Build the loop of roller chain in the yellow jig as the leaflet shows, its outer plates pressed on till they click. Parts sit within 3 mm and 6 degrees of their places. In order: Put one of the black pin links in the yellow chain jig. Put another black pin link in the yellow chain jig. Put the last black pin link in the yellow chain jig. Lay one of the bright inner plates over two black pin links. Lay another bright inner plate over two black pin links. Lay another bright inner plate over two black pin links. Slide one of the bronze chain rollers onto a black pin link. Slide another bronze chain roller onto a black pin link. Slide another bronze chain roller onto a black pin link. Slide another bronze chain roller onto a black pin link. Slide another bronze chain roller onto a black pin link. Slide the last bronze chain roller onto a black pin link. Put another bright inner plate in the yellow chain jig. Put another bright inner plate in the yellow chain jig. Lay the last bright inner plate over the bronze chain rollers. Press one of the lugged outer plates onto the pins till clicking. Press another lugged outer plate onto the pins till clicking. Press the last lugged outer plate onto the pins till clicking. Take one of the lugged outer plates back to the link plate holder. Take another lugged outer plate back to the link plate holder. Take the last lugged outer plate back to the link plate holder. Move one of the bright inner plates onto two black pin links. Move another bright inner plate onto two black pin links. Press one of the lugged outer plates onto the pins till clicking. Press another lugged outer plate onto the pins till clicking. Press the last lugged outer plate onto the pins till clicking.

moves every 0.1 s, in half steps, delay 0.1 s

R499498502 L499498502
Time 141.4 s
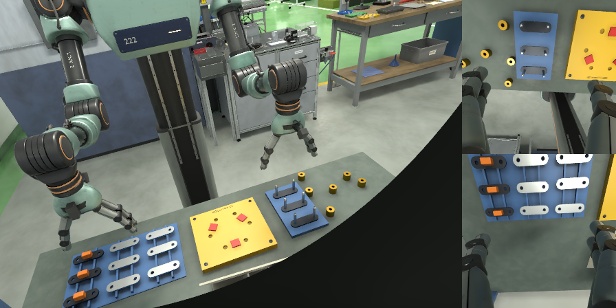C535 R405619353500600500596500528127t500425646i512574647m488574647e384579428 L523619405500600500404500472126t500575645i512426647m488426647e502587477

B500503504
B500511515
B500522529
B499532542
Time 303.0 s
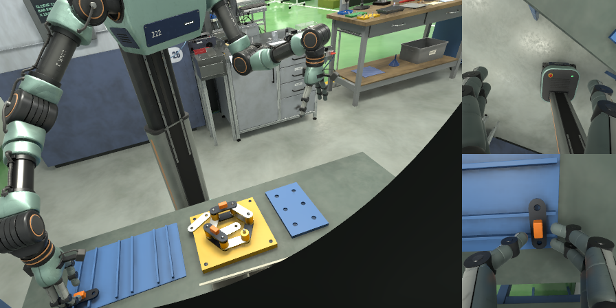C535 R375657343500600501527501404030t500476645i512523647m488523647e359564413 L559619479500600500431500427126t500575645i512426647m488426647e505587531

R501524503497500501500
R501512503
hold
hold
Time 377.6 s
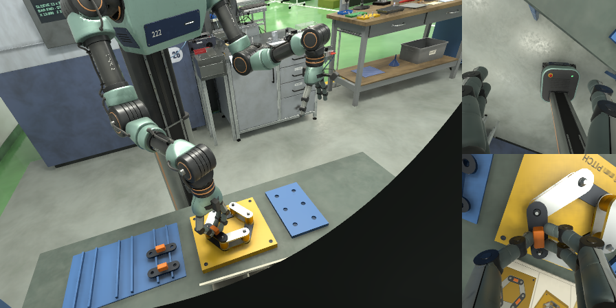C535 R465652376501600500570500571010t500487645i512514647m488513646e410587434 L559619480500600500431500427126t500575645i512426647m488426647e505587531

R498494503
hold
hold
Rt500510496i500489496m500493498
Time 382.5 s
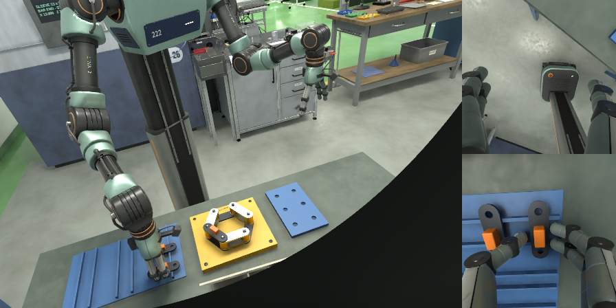C535 R428663358500600500528500404030t500476646i512522646m488523646e385582422 L559619480500600500431500427126t500575645i512426647m488426647e505587531

Rt500506500m500496501
Rt500504500i500496500m500496500
Rt500504500i500496500m500495500
Rt500505500m500494500
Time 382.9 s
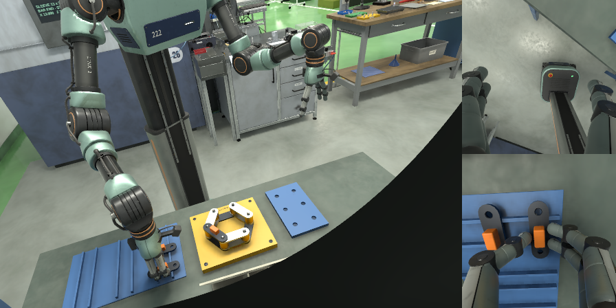C535 R428663358500600500528500404020t500482645i512518646m488519647e385582422 L559619480500600500431500427126t500575645i512426647m488426647e505587531

Ri500496500m500495500
Rt500504500i500496500m500499500
Rt500499500
Rt500505498i500497499m500494498
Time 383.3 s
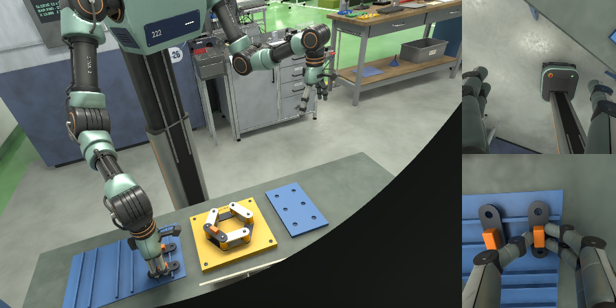C535 R428663358500600500528500404013t500486646i512515646m488515647e385582422 L559619480500600500431500427126t500575645i512426647m488426647e505587531

Rt500511495i500493497m500490496
Rt500516493i500490496m500487495
R499492502m500487495
R499480502m500486494
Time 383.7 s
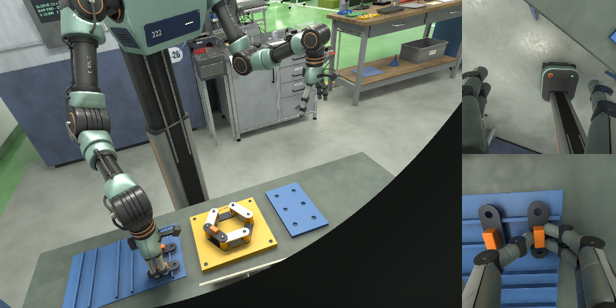C535 R428663358500600500528500404010t500487645i512514646m488515647e385582422 L559619480500600500431500427126t500575645i512426647m488426647e505587531

R504462505t500513494i500490496
R509444511
R528442530
R556454556
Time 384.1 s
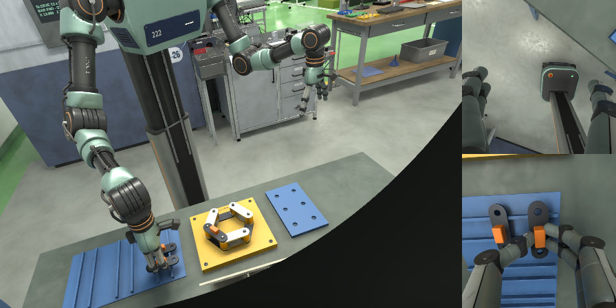C535 R429655359500600500528500404010t500488645i512514646m488515647e382581423 L559619479500600500431500427126t500575645i512426647m488426647e505587531

R576470574
R584476580
R586478584
R583478581
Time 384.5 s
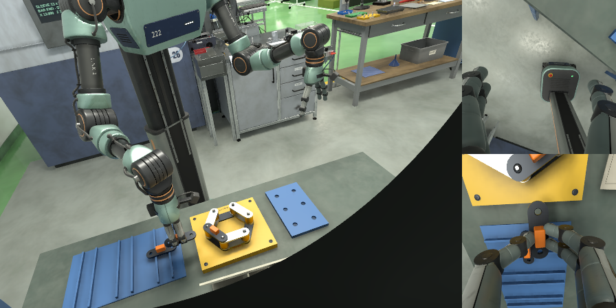C535 R444648373500600500528500404010t500488645i512514646m488515647e388587431 L559619480500600500431500427126t500575645i512426647m488426647e505587531

R580478579
R574482573
R567490566
R555498555
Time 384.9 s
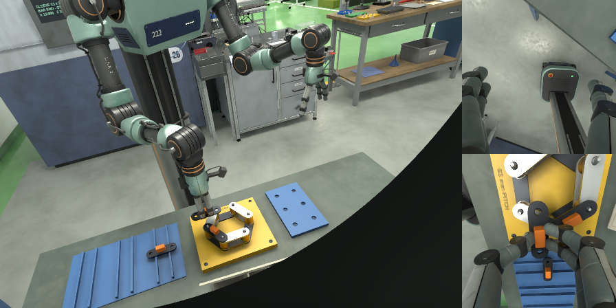C535 R459644388500600500528500404010t500488645i512514646m488515647e403591445 L559619480500600500431500427126t500575645i512426647m488426647e505587531

R538508540
R521516523
R508514510
hold
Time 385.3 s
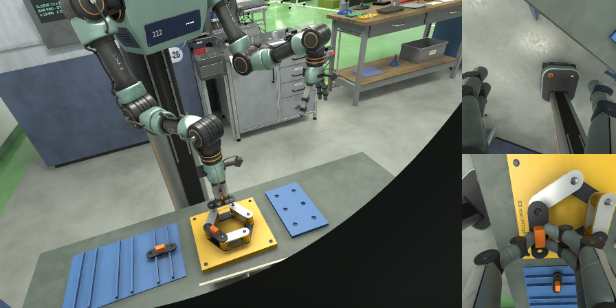C535 R471646399500600500528500404010t500488645i512514646m488515647e412591453 L560619480500600500431500427126t500575645i512426647m488426647e505587531

hold
hold
Rt500512495m500485493
R498502503
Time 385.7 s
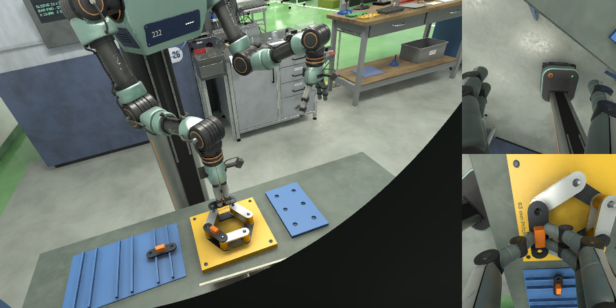C535 R471647399500600500528500404010t500488645i512514646m488515647e412591454 L559619480500600500431500427126t500575645i512426647m488426647e505587531

R497510501500498500500
R497514501
R497514501
R499514502
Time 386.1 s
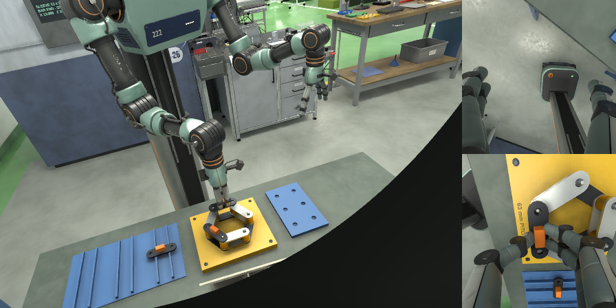C535 R471649399500600500529500404010t500488645i512514646m488515647e412591454 L559619480500600500431500427126t500575645i512426647m488426647e505587531

R499512502
R499512502
R499512502
R499508502
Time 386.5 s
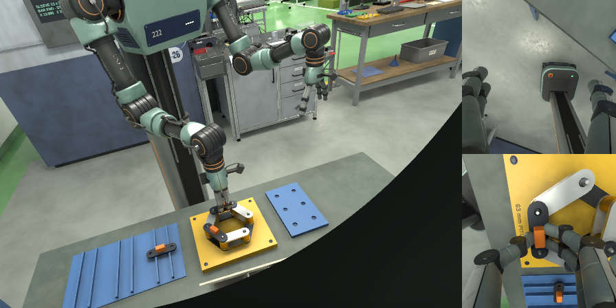C535 R471652399500600500529500404010t500488645i512514646m488515647e412591453 L559619480500600500431500427126t500575645i512426647m488426647e505587531

hold
R499504502
R499498502
R498494503i500492497
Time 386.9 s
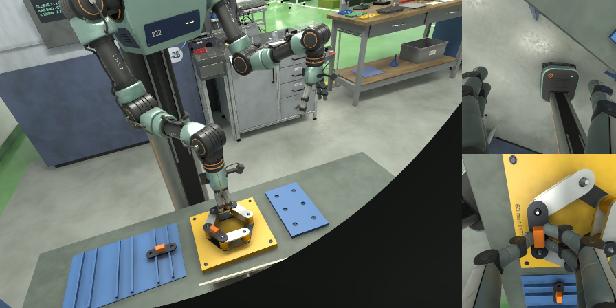C535 R471652399500600500529500404010t500487645i512513646m488515646e412591453 L559619480500600500431500427126t500575645i512426647m488426647e505587531

hold
hold
hold
R499494502
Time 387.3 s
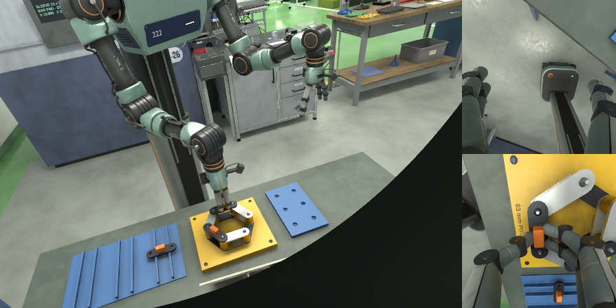C535 R471652399500600500529500404011t500487645i512513646m488515646e412591454 L559619479500600500431500427126t500575645i512426647m488426647e505587531

Rt500510496i500494498m500488496
Rt500503499i500498500m500496499
Rt500499500i500501500m500501500
R499496502t500498500i500502500m500502500
Rt500497500i500503500m500504500
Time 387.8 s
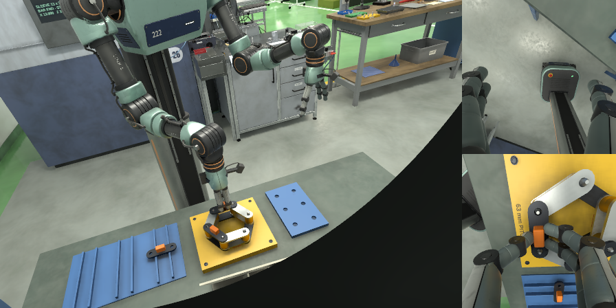C535 R471652399500600500528500404012t500486646i512514646m488515647e412591454 L559619480500600500431500427126t500575645i512426647m488426647e505587531

Rt500496500i500504500m500505500
Rt500492500i500507500m500507500
Rm500505500
hold
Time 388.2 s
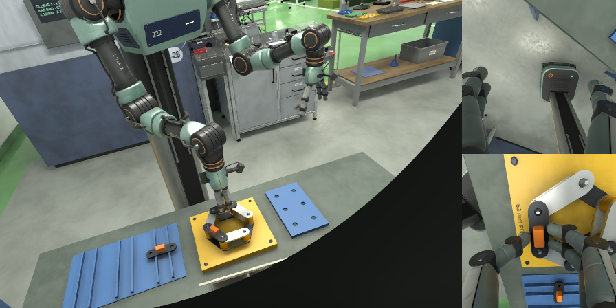C535 R471651399500600500528500404024t500479646i512519646m488521647e412591454 L559619480500600500431500427126t500575645i512426647m488426647e505587531

hold
R497496501
R497482501
R494468498
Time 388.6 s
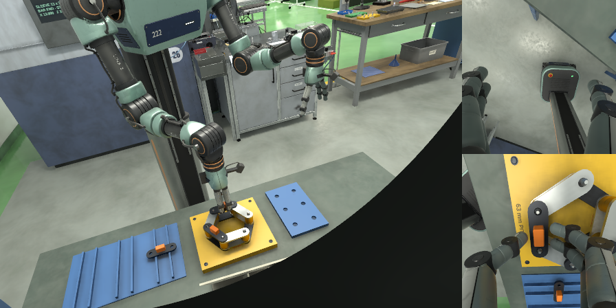C535 R471651399500600500528500404029t500476646i512522646m488523647e412591453 L559619480500600500431500427126t500575645i512426647m488426647e505587531

R467470485
R434484469
R412500456
R402512449
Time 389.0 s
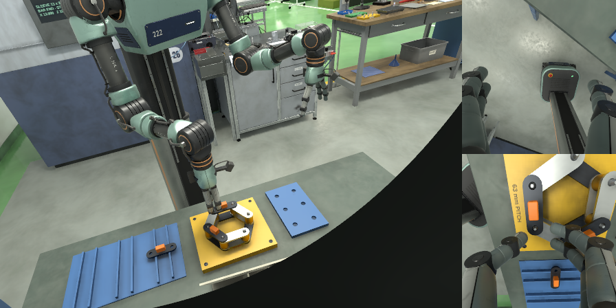C535 R461646394500600500528500404030t500476646i512522646m488523647e406592450 L560619480500600500431500427126t500575645i512426647m488426647e505587531

R399518445
R398520447500502500500
R407518453
R414516455
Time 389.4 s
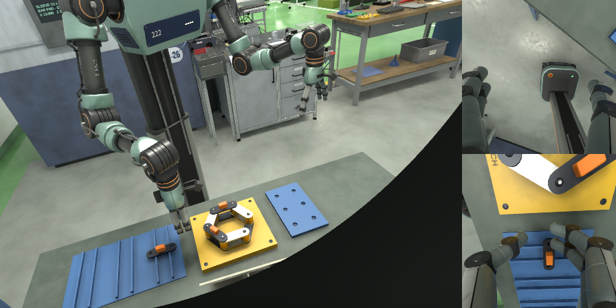C535 R439650382500600500528500404030t500476646i512522646m488523647e385589439 L559619479500600500431500427126t500575645i512426647m488426647e505587531

R428514464
R442514471
R463514483
R478512490
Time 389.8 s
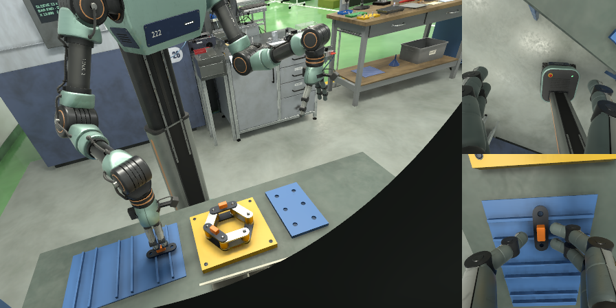C535 R425654375500600500528500404030t500476646i512522646m488523647e371583432 L559619480500600500431500427126t500575645i512426647m488426647e505587531

R488506497
hold
hold
hold
hold
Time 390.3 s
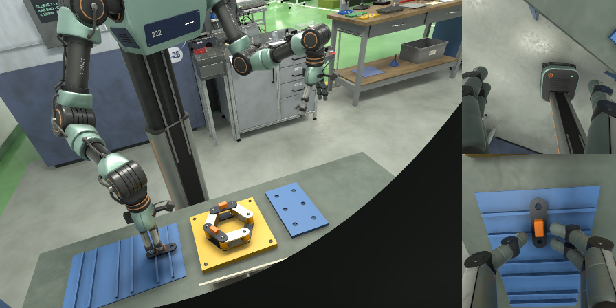C535 R423656374500600500528500404030t500476646i512522646m488523647e370582431 L559619480500600500431500427126t500575645i512426647m488426647e505587531

R501514503500502500500
R501530503
R501530503
R501524503
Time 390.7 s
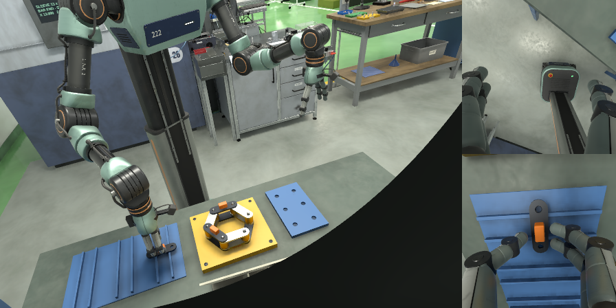C535 R423660374500600501527501404030t500476646i512522646m488523647e371583432 L559619480500600500431500427126t500575645i512426647m488426647e505587531

R501512503
R499502502
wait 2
Rt500505500i500497501m500495500
Ri500496501
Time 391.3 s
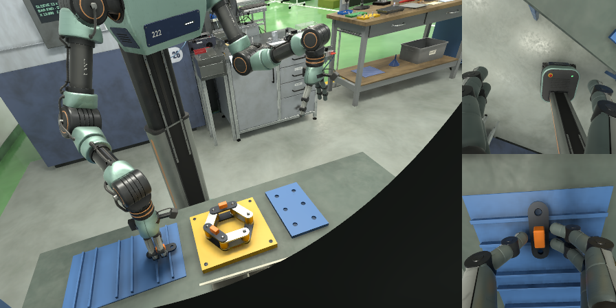C535 R423663374500600500527500404030t500476646i512522646m488523647e373584433 L559619480500600500431500427126t500575645i512426647m488426647e505587531

Rt500505500i500496500m500495500
Rt500505500i500494500m500494500
Rt500505500i500494500m500494500
Rt500505500i500494500m500494500
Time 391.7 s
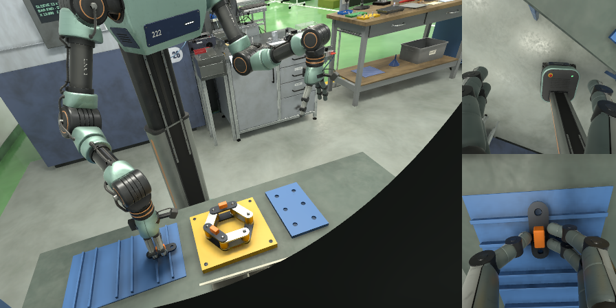C535 R423663374500600500527500404019t500482646i512518647m488517647e373584433 L559619480500600500431500427126t500575645i512426647m488426647e505587531

Rt500505500i500494500m500497500
Rt500501499i500498499m500498499
Rt500507497i500494497m500494497
Rt500512495i500490496m500490496
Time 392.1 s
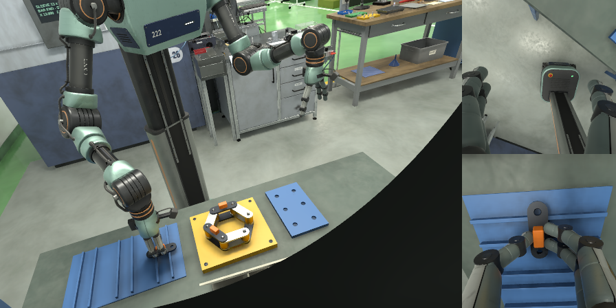C535 R423663374500600500527500404013t500485646i512514648m488514647e373584432 L559619480500600500431500427126t500575645i512426647m488426647e505587531

R499496502t500516493i500488495m500487495
R499484502
R501466503i500487495
R509444504i500486494m500486494
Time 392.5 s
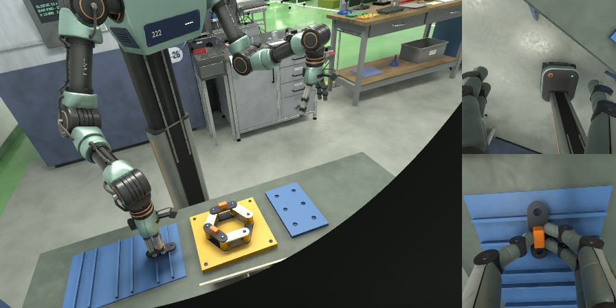C535 R423662374500600500527500404011t500487645i512514647m488514647e373584432 L559619480500600500431500427126t500575645i512426647m488426647e505587531

R523428505498496499500
R561436509500476500500
R602454517500456500500
R624472520500442500500
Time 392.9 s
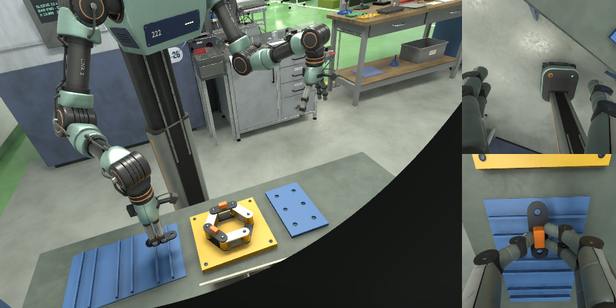C535 R429649375500600500534500406011t500487645i512514647m488514647e373583431 L559619480500600500431500427126t500575645i512426647m488426647e505587531

R628482520500434500500
R625486521499434502500
R623486521500434500500
R617486520500436500500
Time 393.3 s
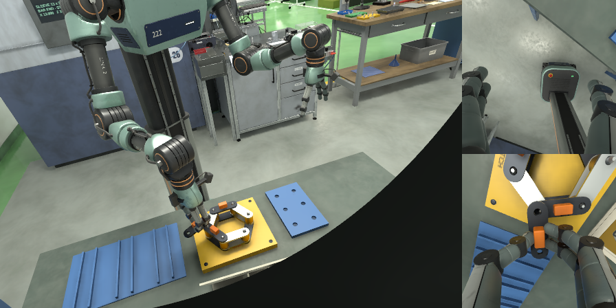C535 R457645378500600500573500432011t500487645i512514647m488514647e401588435 L560619479500600500431500427126t500575645i512426647m488426647e505587531

R610488518498440499500
R594496517498454499500
R570506513500468500500
R545514508500482500500t500513495
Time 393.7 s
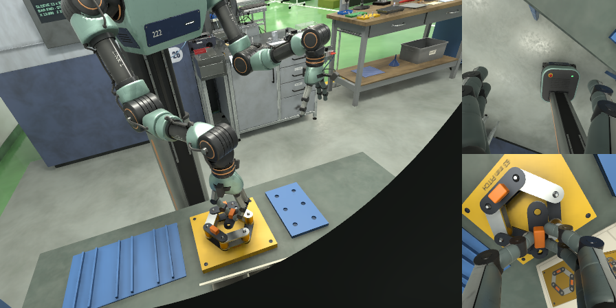C535 R479643382500600500594500465011t500487645i512514647m488514647e423584437 L559619480500600500431500427126t500575645i512426647m488426647e505587531

R519516503
R507510504499500497500
R499502502
hold
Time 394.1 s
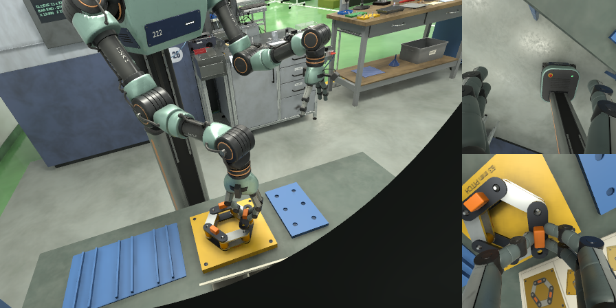C535 R488647383500600500597500476011t500487645i512514647m488514647e429582437 L559619480500600500431500427126t500575645i512426647m488426647e505587532

hold
R497506501
R498512499
R498514499
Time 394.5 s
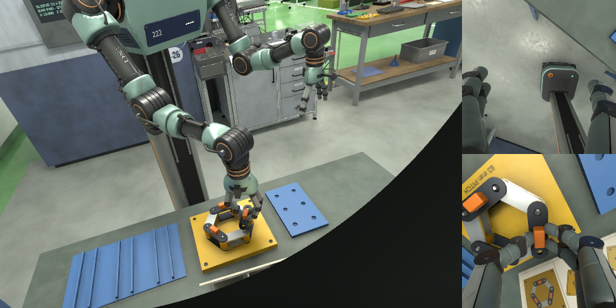C535 R488647383500600500597500476011t500487645i512514647m488514647e429582437 L559619480500600500431500427126t500575645i512426647m488426647e505587532

R497514501
R498512503
R499512502
R499510502
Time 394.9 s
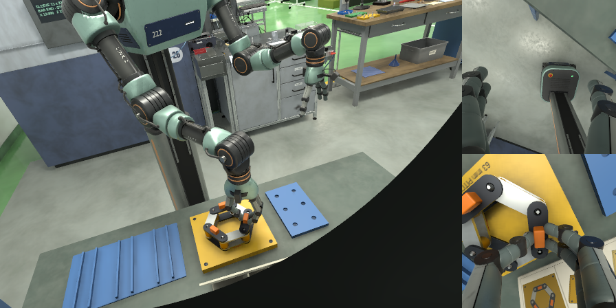C535 R488651383500600500597500476011t500487645i512514647m488514647e429582436 L559619480500600500431500427126t500575645i512426647m488426647e505587531

R499510502
hold
hold
R496500502
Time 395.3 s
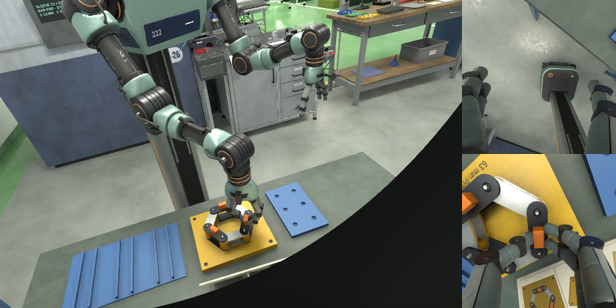C535 R488652383501600499597499476011t500486645i512514647m488514647e429581436 L559619480500600500431500427126t500575645i512426647m488426647e505587531

R496494502
hold
hold
hold
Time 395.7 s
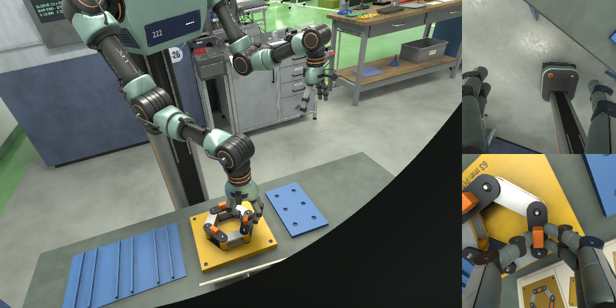C535 R488652383500600500597500476011t500486646i512514647m488514647e429582436 L560619479500600500431500427126t500575645i512426647m488426647e505587531

hold
Rt500512495i500489496m500489496
Rt500504498i500496498m500496498
Rt500499500i500501500m500501500
Rt500498500i500502500m500502500
Rt500497500i500503500m500503500
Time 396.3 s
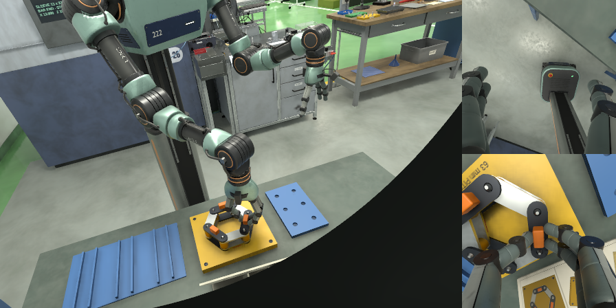C535 R488652383500600500597500476012t500485646i512514647m488514647e429582436 L559619480500600500431500427126t500575645i512426647m488426647e505587532

Rt500496500i500505500m500505500
Rt500492500i500508500m500508500
hold
Ri500504500m500504500
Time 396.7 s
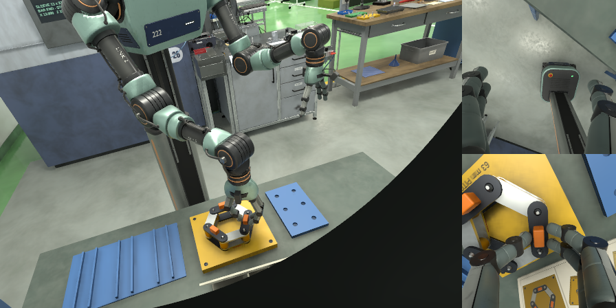C535 R488651383500600500597500476022t500481646i512519647m488519647e429581436 L559619480500600500431500427126t500575645i512426647m488426647e505587531

hold
R499496502
R499482502
R497464501
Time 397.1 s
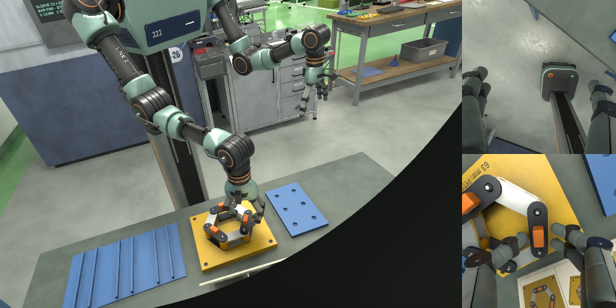C535 R488651383500600500597500476030t500476646i512523647m488523647e429581436 L559619480500600500431500427126t500575645i512426647m488426647e505587531

R491442503
R484428506
R476430508
R471440507
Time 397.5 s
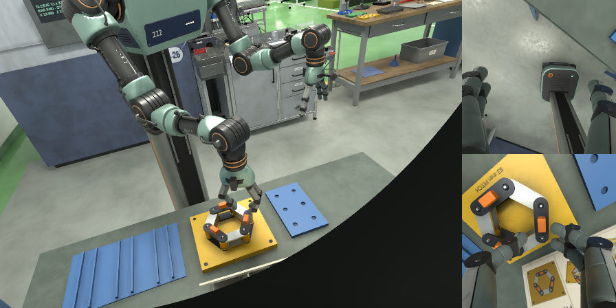C535 R486638383501600500597499476030t500476646i512523647m488523647e427583438 L559619480500600500431500427126t500575645i512426647m488426647e505587531

R474458507
R482472505
R489486502
R494494501
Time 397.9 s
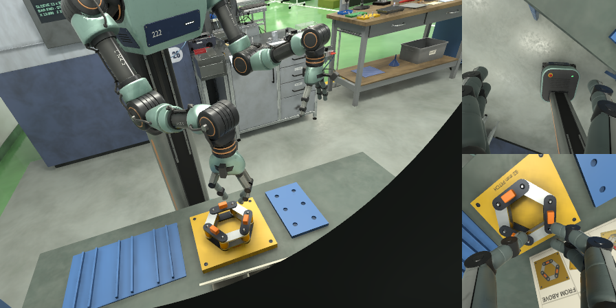C535 R481630385501600500597499476030t500476646i512523647m488523647e424585439 L559619480500600500431500427126t500575645i512426647m488426647e505587531

hold
hold
hold
hold
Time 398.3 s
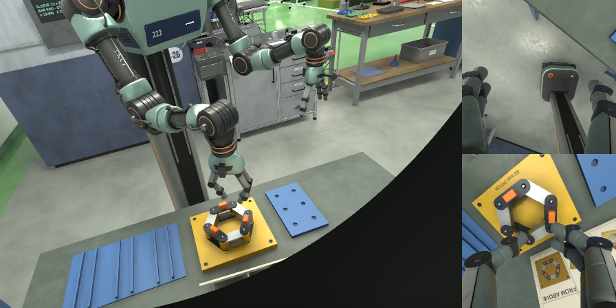C535 R481630384500600500597500476030t500476646i512523647m488523647e423585438 L559619480500600500431500427126t500575645i512426647m488426647e505587531

hold
R499498502
hold
hold
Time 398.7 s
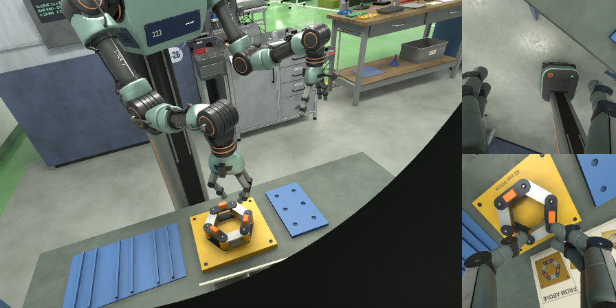C535 R481630384500600500597500476030t500476646i512523647m488523647e423585438 L559619480500600500431500427126t500575645i512426647m488426647e505587531

done
